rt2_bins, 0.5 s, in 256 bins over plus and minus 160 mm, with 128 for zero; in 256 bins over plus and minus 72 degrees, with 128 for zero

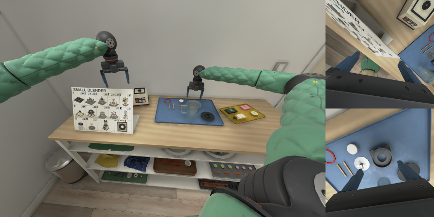R 738 -612 119, 0 0 -100, -59 -81 0, 98. L 798 -57 322, 0 0 -100, 0 -100 0, 110. Base. Camera 143 -43 599, 71 -33 -62, -42 -91 0

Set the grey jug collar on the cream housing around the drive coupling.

0 125 124 103 129 128 133 29 129 128 127 128 128 128 0 128 128 128
